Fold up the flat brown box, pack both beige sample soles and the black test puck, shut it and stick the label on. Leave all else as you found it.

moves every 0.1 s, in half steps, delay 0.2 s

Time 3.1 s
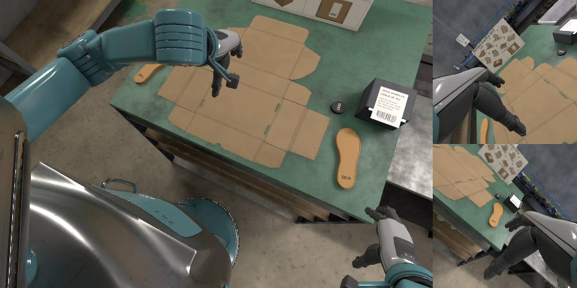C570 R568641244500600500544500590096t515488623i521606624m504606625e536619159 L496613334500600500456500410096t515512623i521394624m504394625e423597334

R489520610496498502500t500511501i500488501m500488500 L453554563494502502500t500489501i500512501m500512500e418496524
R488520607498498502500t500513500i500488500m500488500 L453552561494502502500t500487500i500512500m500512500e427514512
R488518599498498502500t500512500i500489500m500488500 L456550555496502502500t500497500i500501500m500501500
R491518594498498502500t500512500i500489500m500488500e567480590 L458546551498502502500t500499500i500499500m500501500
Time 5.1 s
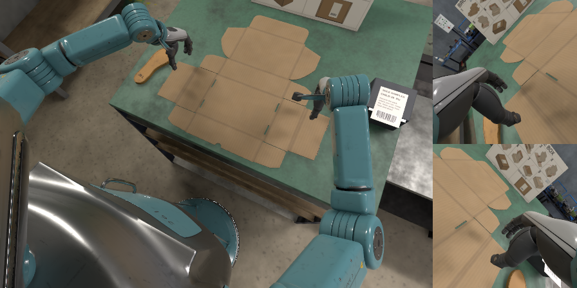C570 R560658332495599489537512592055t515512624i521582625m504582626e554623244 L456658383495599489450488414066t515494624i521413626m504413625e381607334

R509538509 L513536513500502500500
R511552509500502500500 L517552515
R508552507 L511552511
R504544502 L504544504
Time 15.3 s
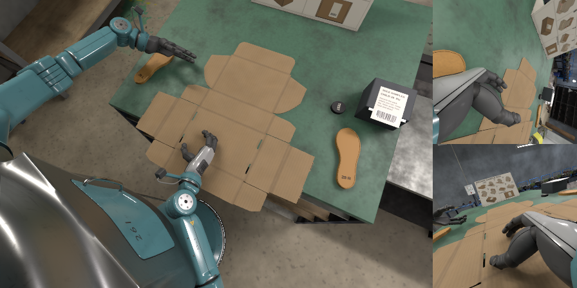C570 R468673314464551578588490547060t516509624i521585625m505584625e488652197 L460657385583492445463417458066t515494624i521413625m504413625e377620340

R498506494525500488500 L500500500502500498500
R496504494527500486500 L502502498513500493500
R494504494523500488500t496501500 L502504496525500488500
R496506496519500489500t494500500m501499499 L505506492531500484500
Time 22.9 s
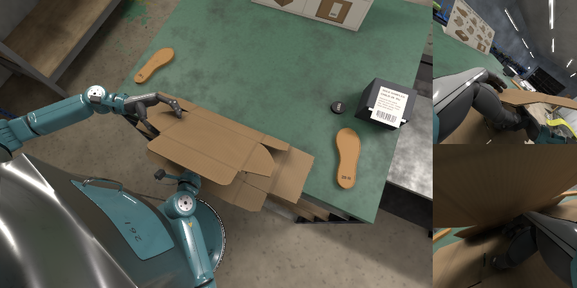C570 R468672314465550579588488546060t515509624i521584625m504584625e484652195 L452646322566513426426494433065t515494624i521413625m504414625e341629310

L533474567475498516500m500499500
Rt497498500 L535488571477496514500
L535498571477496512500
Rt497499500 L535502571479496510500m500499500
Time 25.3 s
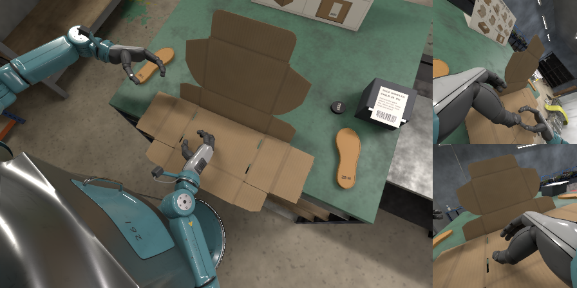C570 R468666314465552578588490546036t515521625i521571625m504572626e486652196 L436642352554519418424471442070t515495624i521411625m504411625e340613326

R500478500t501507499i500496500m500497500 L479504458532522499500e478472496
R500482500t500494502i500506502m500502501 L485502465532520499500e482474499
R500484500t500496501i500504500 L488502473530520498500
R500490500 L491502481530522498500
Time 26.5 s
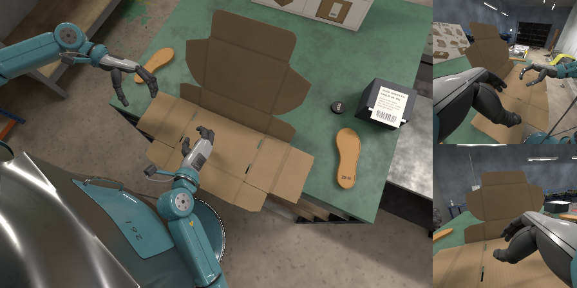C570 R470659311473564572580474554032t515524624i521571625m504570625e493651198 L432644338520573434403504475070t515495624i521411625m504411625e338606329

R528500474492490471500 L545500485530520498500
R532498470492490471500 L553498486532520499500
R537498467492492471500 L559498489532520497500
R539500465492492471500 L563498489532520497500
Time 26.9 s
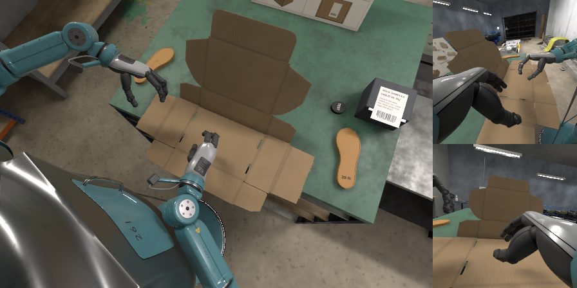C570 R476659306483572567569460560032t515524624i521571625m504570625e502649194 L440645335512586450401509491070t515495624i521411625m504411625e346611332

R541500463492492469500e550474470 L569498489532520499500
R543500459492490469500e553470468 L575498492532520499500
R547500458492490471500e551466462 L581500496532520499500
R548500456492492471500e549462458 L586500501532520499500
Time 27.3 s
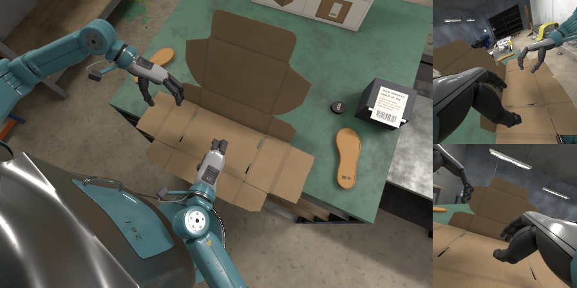C570 R485659298496578562555450567032t515524624i521571625m504570625e512643188 L454645334507595470401510509070t515495624i521411625m504411625e361617337

R550498454494492471500e548458456 L592498503532520497500
R552500452494492471500 L596500507530520496500
R554500450492492471500 L601500512530518498500
R550500454492492473500 L597498514530518498500
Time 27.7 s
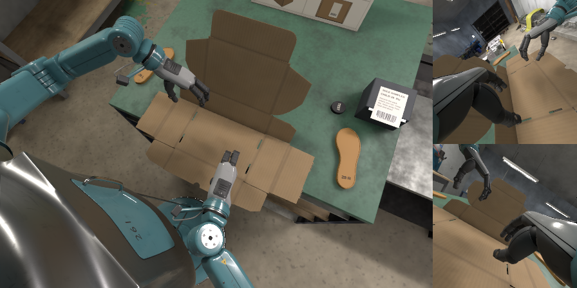C570 R496659288509581558539443572032t515524624i521571625m504570625e522635178 L472645335506599492404508525070t515495624i521411625m504411625e382620341

R530500470495494484500 L562500509520512498500
L522500504
R500500500500500498500
hold
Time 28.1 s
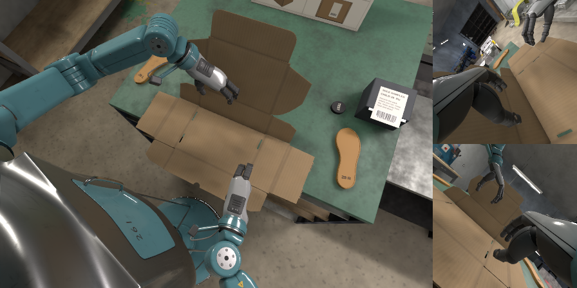C570 R505659280519581556526441577032t515524624i521571625m504570625e527628172 L488645338506599508407503537070t515495624i521411625m504411625e396619341

hold
hold
hold
B497497505
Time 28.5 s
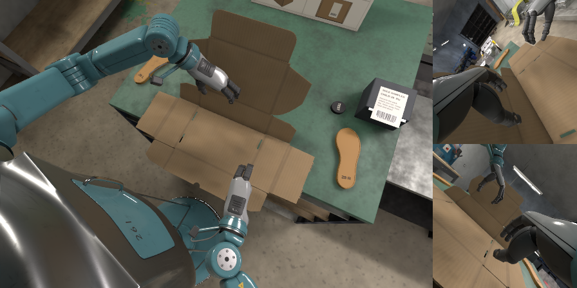C570 R505659280519581556526441576032t515524624i521571625m504570625e527628172 L488645338507599508407504536070t515495624i521411625m504411625e396619341

B489488518
B478477536
B469467551
B465463558
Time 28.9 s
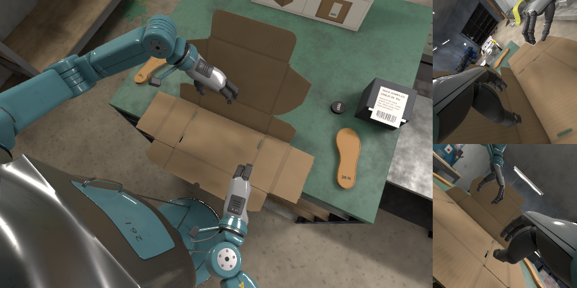C570 R503659280517581556523441578032t515524624i521571625m504570625e530628171 L485645336507599508406504533070t515495624i521411625m504411625e390619333

B465463557
B470469549
B480479534
B492491515
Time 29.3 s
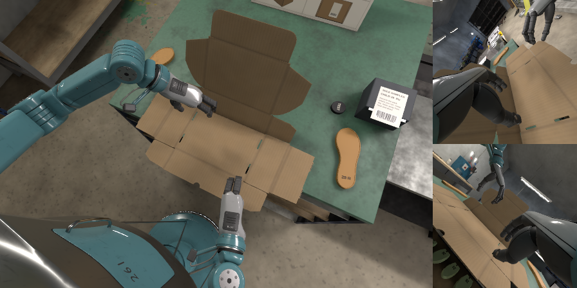C570 R496659270507581558510441580032t515524624i521571625m504570625e542628168 L469645323505599509401504516070t515495624i521411625m504411625e376619304

hold
hold
hold
hold
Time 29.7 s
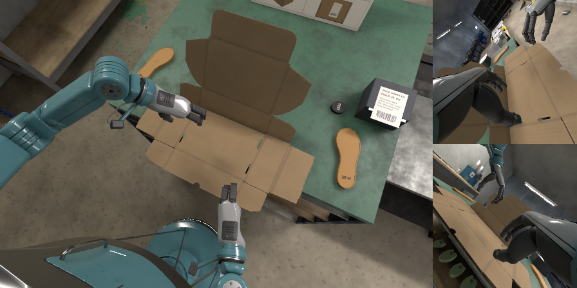C570 R495659268505581559507441581032t515524624i521571625m504570625e544628168 L465645320505599509401504512070t515495624i521411625m504411625e375619300

hold
hold
hold
hold
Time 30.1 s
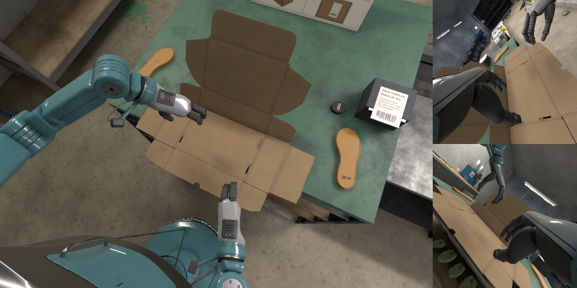C570 R495659268505581559507441581032t515524624i521571625m504570625e543628168 L465645320505599509401504512070t515495624i521411625m504411625e375619300

R473502484504498500500 L537518509500510500500
R446508472508496499500 L573536518500522502500
R438516471512494499500 L581550518500530504500
R443524482514494499500 L569556515500530502500
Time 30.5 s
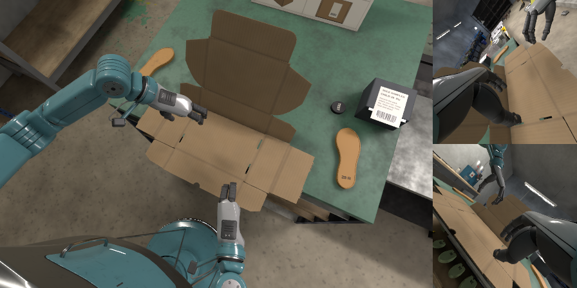C570 R491659266504580560506440579032t515524624i521571625m504570625e540630166 L470647321505599509402504517070t515495624i521411625m504411625e383619301

R456542499516496499500 L543560509500524500500
R471558514520496500500e463528505 L518560505500516500500
R486566525520498500500e469528518 L504560502
R493562534520498500500e472528528 L500556500
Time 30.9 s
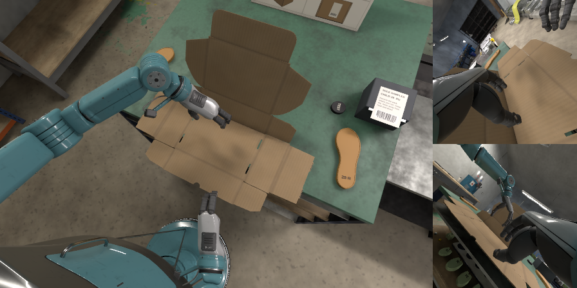C570 R481666264503572569503431572032t515524624i521571625m504570625e532637164 L482659323505600507407502536070t515495624i521411625m504411625e396618299

R501540540 L500550500
R507514545504500500500 L500542500
R510500547 L500534500
R511500541 L500528500
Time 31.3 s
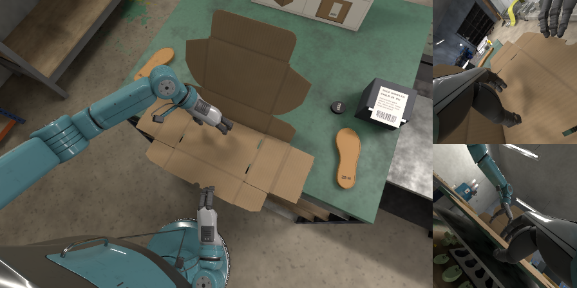C570 R480676272503564577502423564032t515524624i521571625m504570625e527642170 L482671324505600507407502537070t515495624i521411625m504411625e398622297

R508498527 L498520500
hold
L496520502t500498500
Lt500497500
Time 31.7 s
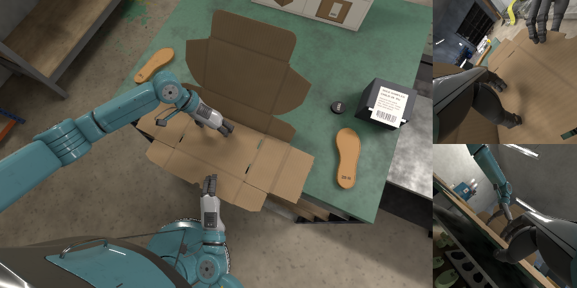C570 R481676278503564577502423564032t515524624i521571625m504570625e527642174 L483673323505600508407501537072t515498624i521411625m504411625e399622296

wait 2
R502502502 Lt500496501
R502502504
Lt500495501
hold
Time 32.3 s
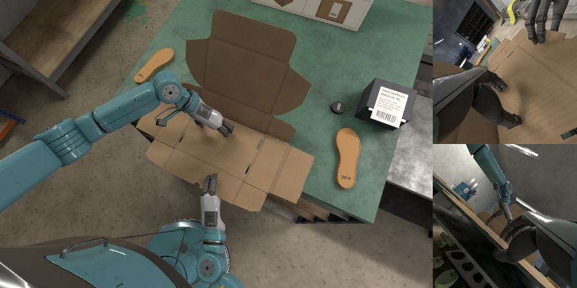C570 R482676279503564577502423564032t515524624i521571625m504570625e527643174 L483673323505600508407501537072t515497624i521411625m504411625e399622296

hold
R504472506494500502500 Lt500495501i500500501
R505444512486500501500
R508434521482500501500e529484520 Lt500494501
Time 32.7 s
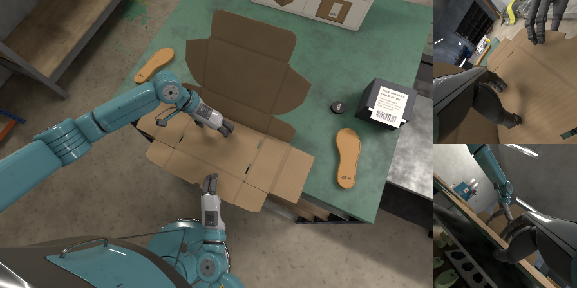C570 R482674279503565576502424565033t515523624i521571625m504570625e527642174 L483673323504600508407501537072t515497624i521411625m504411625e399622296

R510436529480500500500e533482541 Lt500497500i500499500
R515442539482500501500t500504500 Lt500494500i500502500m500502500
R520452548484500501500t500506499 Lt500489500i500506500m500504500
R526464556488500501500t500509499 Lt500485500i500509500m500505500
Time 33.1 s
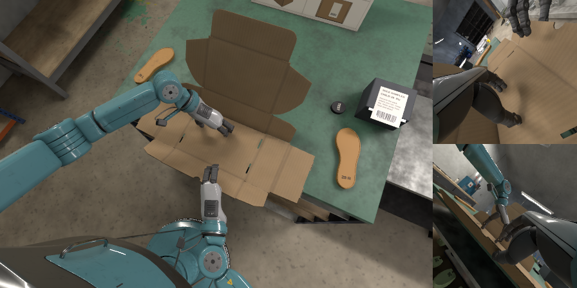C570 R484661284502575566503434575039t515517625i521571625m504570625e533639181 L483673324505600508407501537071t515497624i521410626m504411625e399622296

R527476560490500501500t500512498 Lt500487500i500508500m500503500
R529492564486500501500t501513498 Lt501491500i501504500m501500500
R531506567480500500500t501514498e519472570 Lt501494500i501502500m500498500
R531520567474500500500t501514498e516468573 Lt501496500i501500500m500497500
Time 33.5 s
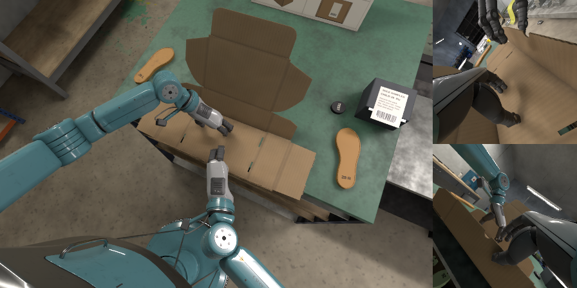C570 R489657295502581559503441581038t514518625i521571625m504570625e537635192 L483673324505600508407501537065t514494624i520414626m504415625e399622296

R528530558472500500500t501513498e509470565 Lt501497500
R519524538482500501500e503482540 Lt501498500i501499500m500498500
Lt501499500
Rt499505499 L496520498i501498500
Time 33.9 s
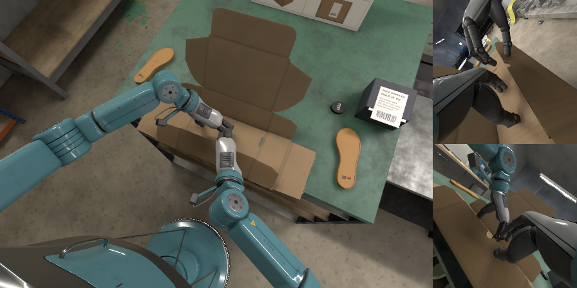C570 R493661305501590544502456590029t516527624i521571625m504570625e539630205 L483673324505600508407502537067t514495624i520414626m504412625e399622296

R506508506500502500500 Lt501499501
Rt498503500
Lt501500501
Rt498502500 Lm500499500
R506508504t497502500 Li500498500
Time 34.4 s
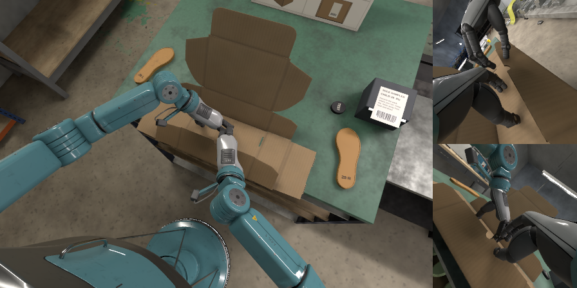C570 R494660305501590544503456590029t516527624i521571625m504570625e539630205 L483673323505600508407501537068t514495624i521413625m504412625e399622296

Rt497501500
hold
Rt497500499
hold
Rt496499499
Rt496499500
Rt496499500
Rt496498500
hold
Rt496498501
Rt497498501
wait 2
Rt497497500
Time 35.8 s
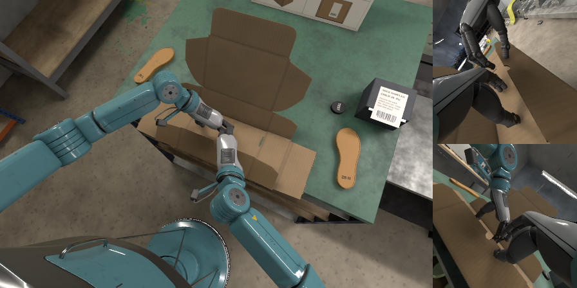C570 R493660305501590544503456590032t514524624i521571625m504570625e539630205 L483673323505600508407501537068t513495625i521413625m504411625e399622296

hold
hold
hold
Rt498498500
hold
hold
hold
hold
Rt499498501
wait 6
R499496486502500500500
R494482469504500500500
R489480455506502500500t500498499
R486490451506502500500t500499499
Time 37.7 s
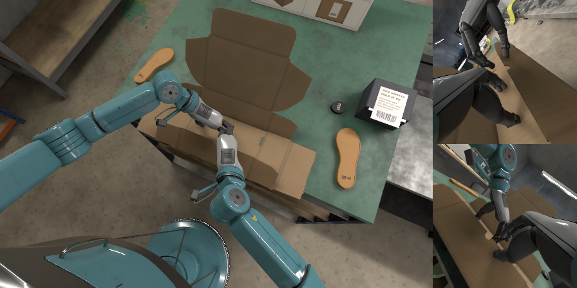C570 R493659303501589545502455589033t514522625i521571625m504570625e540630203 L483673323505600508407501537068t514495625i521413625m504411625e399622296

R482498448504500500500t500500499
R482498450504500498500t500501500e503506464
R493484457e512496471
R509464467502500500500t500502500e520486477
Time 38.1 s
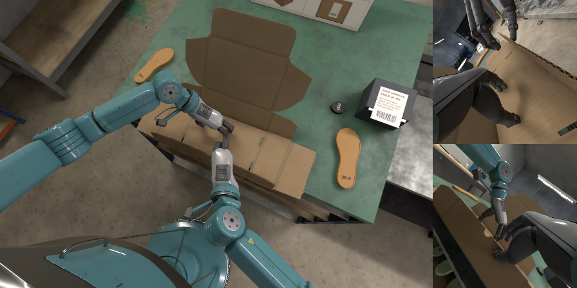C570 R490656292501588548503452587034t515521624i521571625m504570625e540632195 L483673323505600508407501537068t514495625i521413625m504411625e399622296

R518442479e529474490
R521434488e530468502
R514456495500500500500
R506484500
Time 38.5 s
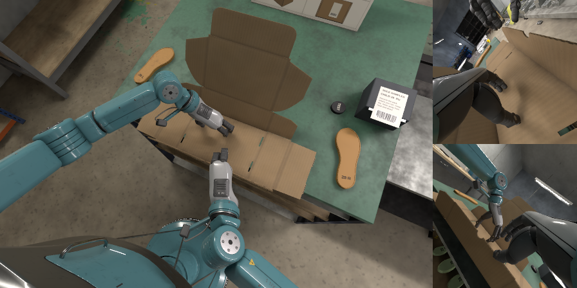C570 R491646286501587550503450586033t515523624i521571625m504570625e546627193 L483673323505600508407501537068t514495625i521413625m504411625e399622296

hold
hold
hold
hold
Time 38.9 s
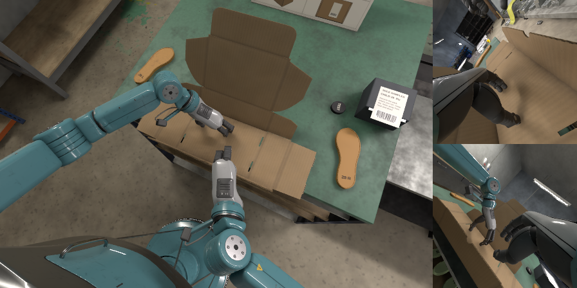C570 R492642285502587550503450586033t515523624i521571625m504570625e546626193 L483673323505600508407501537069t514495625i521413625m504411625e399622296

R544504495494490500500t500494500i500506500m500506500
R589506489486478501500t500491500i500509500m500509500
R613508489482472503500
R611508497484472505500
R596508505486476503500i500501500
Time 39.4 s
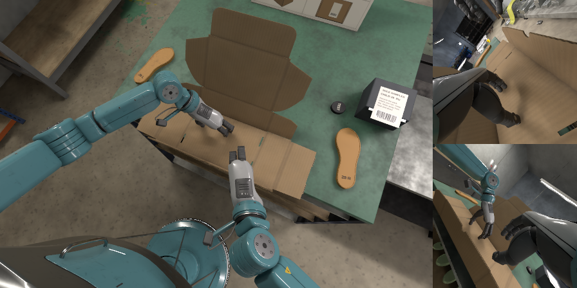C570 R507644283495590543491457590047t515516624i521578625m504578625e557611183 L483673323505600508407501537069t514495625i521413625m504411625e399622296

R579508510488480503500e524426496
R569512511488482503500e519434512
R571514518486486505500e512450523
R572516524483492509500e506470529
